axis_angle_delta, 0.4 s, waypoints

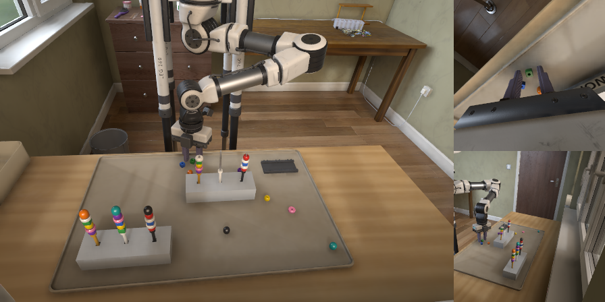R 533 -41 802, 0 0 -100, 43 90 0, 31. Base. Camera 1180 -34 1366, -76 12 -63, 11 99 5

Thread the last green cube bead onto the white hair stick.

position: 0.1 0.0 -0.2; rotation: -0.02 0.04 -1.00 0.5; gripper: 0.0
base: 0.0 0.0 0.0
